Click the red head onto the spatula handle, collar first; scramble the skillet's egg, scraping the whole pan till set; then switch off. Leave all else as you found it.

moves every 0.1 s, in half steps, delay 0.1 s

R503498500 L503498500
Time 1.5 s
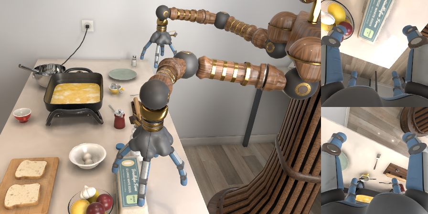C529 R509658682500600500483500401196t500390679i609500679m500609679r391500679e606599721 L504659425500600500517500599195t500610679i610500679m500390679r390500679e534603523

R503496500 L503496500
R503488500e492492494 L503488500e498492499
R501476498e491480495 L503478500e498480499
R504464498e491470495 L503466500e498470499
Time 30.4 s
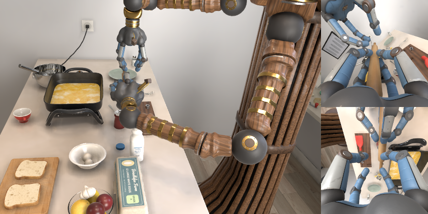C529 R478624564499600500419499558056t500462679i537500679m500537679r462500679e490569666 L472636543483498599599500517021t500521678i520500679m500480678r480500678e582634436

R607508567501504498500e526494565
R593528569500510497500e531518564 L503500502503500500500
R565552570500518497500e537538566 L502498501504500501500
R534580571500526497500 L502500501506500502500
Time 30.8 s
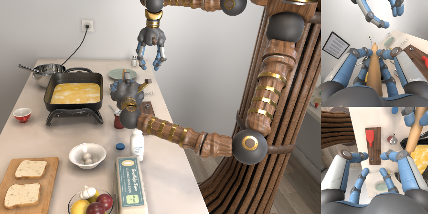C529 R498628579499600499422499562056t500462679i537500679m500537679r462500679e496566681 L472636543483496598599500517021t500521678i520500679m500480678r480500678e582634436

R510600569500532497500 L500500503507500500500
R498610569501538498500e557568561 L500500503506500499500
R493612568501540498500e561562559
R492612567500538500500e564562554 L503498500502500501500
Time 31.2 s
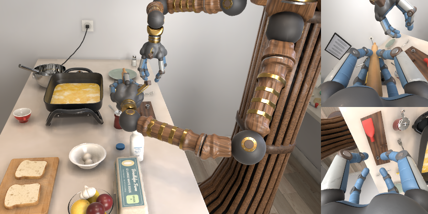C529 R500651594500600500441500581056t500462679i537500679m500537679r462500679e508580696 L472636544483492598599500517021t500521678i520500679m500480678r480500678e583637439

R491614564502538501500e565564550
R490612565502538501500e567562541
R492604562502536501500e573570536 L503498500
R493590552500530503500e568566527 Lm502517491
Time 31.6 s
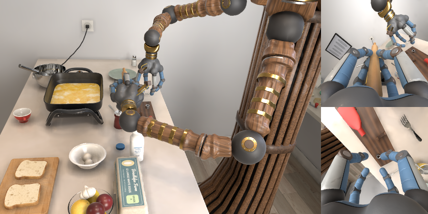C529 R498676609501600500467500594056t500462679i537500679m500537679r462500679e523594707 L472636543483492598599500517021t500521678i520500679m500480678r480500678e583637440

R494570541500524503500e551548516
R496546528500516500500e528526509
R499524514500510500500e513512503
R501508506
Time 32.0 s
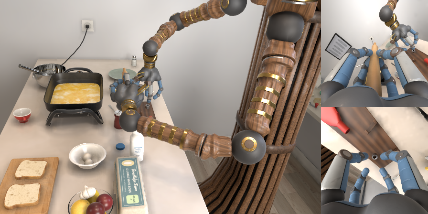C529 R496691617501600500483500598056t500462679i537500679m500537679r462500679e535605712 L472636544483492598599500517021t500521678i520500679m500480679r480500678e583637440

R503500500
hold
hold
hold
R501506498t500502500i499500500m500498500r501500500
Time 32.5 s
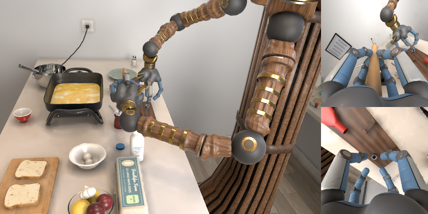C529 R496691617500600500484500599056t500462679i537500679m500537679r462500679e536606712 L472636544483492598599500517021t500521678i520500679m500480679r480500678e583637440

R503516500t500505500i496500500m500495500r504500500
R504528498t500505500m500495500
R507536498t500505500i495500500m500495500r504500500
R506538499t500505500i495500500m500495500r504500500
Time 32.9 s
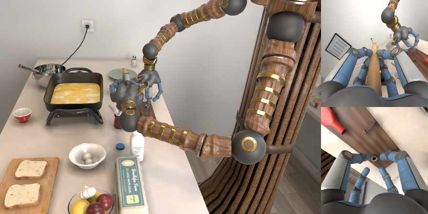C529 R496695617500600500484500599048t500466679i534500679m500534679r465500679e537607711 L472636544483492598599500517021t500521678i520500679m500480679r480500678e583637440

R503532500t500505500i495500500m500495500r504500500e499512492
R503526500t500505500i495500500m500495500r504500500e496506495
R502518501t500505500i495500500m500495500r505500500
R503508500t500505500i495500500m500494500r505500500
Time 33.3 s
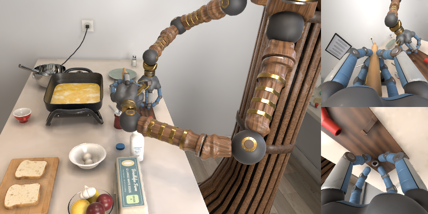C529 R497703617500600500484500599036t500473679i529500679m500528679r470500679e538610710 L472636544483492598599500517021t500521678i520500679m500480679r480500678e583637440

Rt500505500i495500500m500494500r505500500
Rt500505500i495500500m500494500r505500500
Rt500506500i495500500m500494500r505500500
Rt500506500i495500500m500494500r505500500
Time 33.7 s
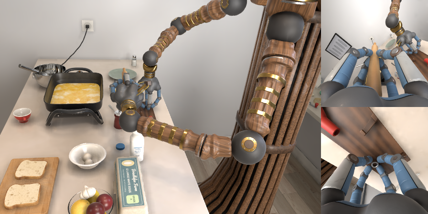C529 R497704617500600500484500599023t500479679i523500679m500521679r475500679e538611710 L472636544483492598599500517021t500521678i520500679m500480679r480500678e583637440

Rt500500499i497500500m500499499r505500500 Li482499491m502518490
Ri500500499r505500500
Rr505500500
Rt500504499i495500498m500494498r503500498
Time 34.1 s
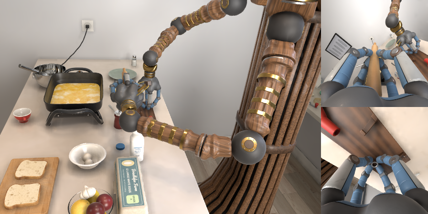C529 R497704617500600500484500599021t500480679i521500680m500520680r481500679e538611710 L472636544483492598599500517021t500521678i521500679m500480679r480500678e583637440

Rt500508497i488500495m500489495r507500495
Rt500509496i486500494m500487494r509500494
R503488500
R501474498
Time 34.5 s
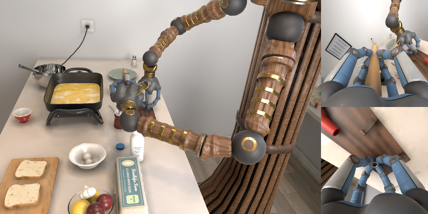C529 R497704617500600500484500599018t500481679i520500679m500519679r482500678e538611710 L472636544483492598599500517021t500521678i521500679m500480679r480500678e583637440

R500456500499500502500
R497442500496500502500m501488494
R490434500485500506500e516472528
R477428500473500509500t500509496i486500493m501486493r510500495
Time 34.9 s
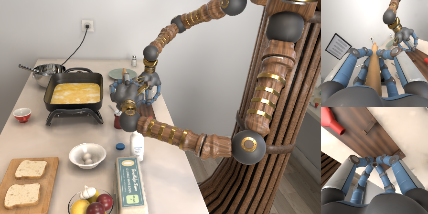C529 R496695616499600498483502599018t500481679i520500679m500519679r482500678e538608712 L472636544483492598599500517021t500521678i521500679m500480679r480500678e583637440

R464416500456500514500t500510495i485500492m501485492r512500494
R454404497439500517500t500511494i483500491m501483491r513500492
R451402495431498515500r513500493e615518541
R447408490427496510500e595536515
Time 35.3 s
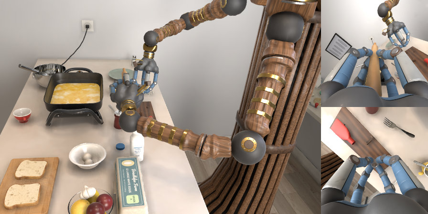C529 R488677615490594468482530594017t500482679i520500679m500519679r482500678e556606723 L472636544483492598599500517021t500521678i521500679m500480679r480500678e583637440

R447416484426496501500
R447424477429494494500
R446428471430490486500
R447428464430486479500
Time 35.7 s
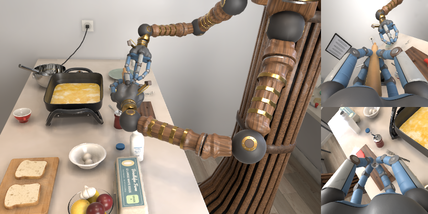C529 R477657610490564424479573565017t500482679i520500679m500519679r483500678e570616722 L472636544483492598599500517021t500521678i521500679m500480679r480500678e582637440

R449430455434482472500 Li482498490m501518490
R452432448442480468500
R467444444458482473500m502484491
R487458442473488482500
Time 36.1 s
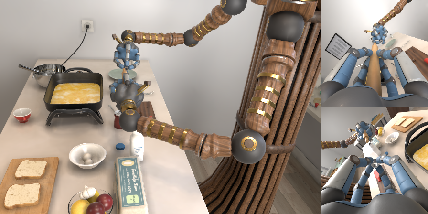C529 R465640601510522403491597521017t500482679i520500679m500519679r483500678e556629707 L472636544483492598599500517021t500520678i520500679m500480679r480500678e582637440

R501470450486496492500t500509495i485500492m502485492r511500494
R507482465e483502489
R508490483498500499500i484500491m502484492
hold
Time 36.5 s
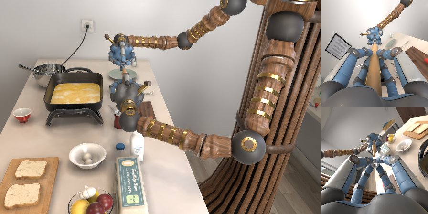C529 R464633591517509402498600508017t500482679i520500679m500519679r483500678e549631701 L472636543483492598599500517021t500520678i520500679m500480679r480500678e583637440

R501500498
hold
hold
hold
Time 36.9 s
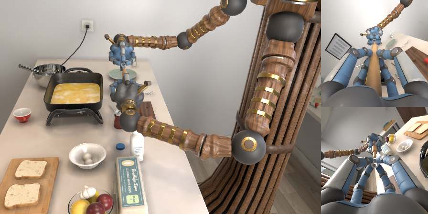C529 R464632590517508402499600508017t500482679i520500679m500519679r483500678e548631701 L472636544483492598599500517021t500520678i520500679m500480679r480500678e583637440

hold
R504498498
hold
Rt501510495i483501491m501483491r512500494
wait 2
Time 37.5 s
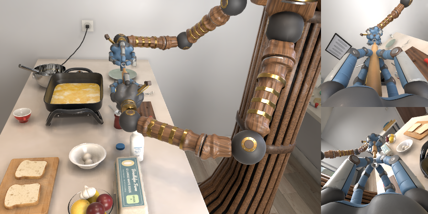C529 R464632590517508402499600508017t500482679i520500679m500519679r483500678e548631701 L472636544483492598599500517021t500520678i520500679m500480679r480500678e583637440

R506500489
R509502479499500502500
R512504471497502500500
R512504469
